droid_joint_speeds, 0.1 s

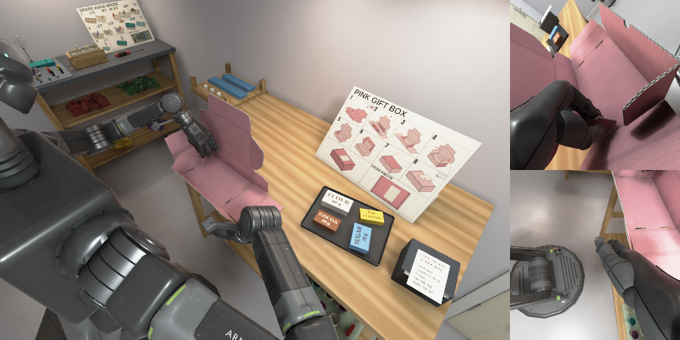R joints 20 83 -33 140 93 -65 5, 206 -223 882, -47 1 -88, 56 77 -29, 29, tips 55 104 74, 27 143 96, 4 153 102, -17 142 101, -40 122 85. L joints 50 33 -42 92 82 -82 -60, 484 122 865, 15 -2 -99, 12 99 0, 0, tips 16 -38 123, 21 -50 126, 4 -50 124, -12 -48 121, -28 -88 110. Torso joints 276. Base. Camera 12 -473 1530, 56 41 -72, 58 -81 0

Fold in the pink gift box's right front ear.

[0.00, 0.00, 0.00, 0.00, 0.00, 0.00, 0.00, 0.69, 0.000, 0.000, 0.000, 0.000, 0.000, 0.000, 0.000, 0.000, 0.000, 0.000, 0.000, 0.000, 0.000, 0.000, 0.000, -0.09, 0.07, 0.01, 0.12, -0.08, 0.11, -0.04, 1.00, 0.000, 0.000, 0.000, 0.000, 0.000, 0.000, 0.000, 0.000, 0.000, 0.000, 0.000, 0.000, 0.000, 0.000, 0.000, 0.000, 0.000, 0.000, 0.00]
